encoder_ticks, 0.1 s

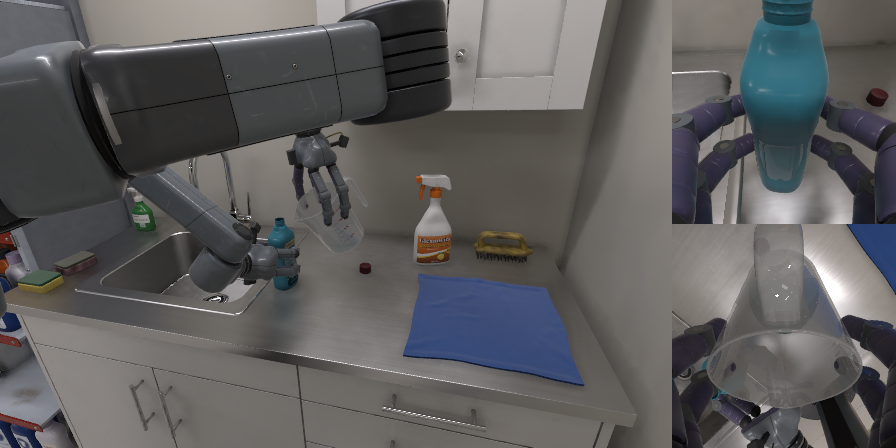R joints 102 55 -106 86 -91 83 -15, 668 -297 243, 9 -10 -99, -71 -71 1, 101, tips 22 -60 176, 22 60 176, -22 61 176, -22 -60 176. L joints 93 -10 -130 83 -158 69 35, 683 -170 89, 92 -12 -38, -13 -99 0, 47, tips 22 33 175, 22 -33 175, -22 -34 175, -22 33 175. Torso joints 810. Camera -102 -555 548, 88 26 -40, 27 -96 -4
3209,2677,847,3024,1016,2996,1878,101,22,-60,176,22,60,176,-22,61,176,-22,-60,176,3105,1935,569,2991,247,2835,2452,47,22,33,175,22,-33,175,-22,-34,175,-22,33,175,810

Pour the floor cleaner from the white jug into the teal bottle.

3221,2614,843,2999,962,3006,1994,86,22,-34,174,22,23,172,-22,24,173,-22,-22,172,3106,1936,568,2992,247,2836,2452,32,22,9,168,22,0,163,-22,1,163,-22,-1,163,810
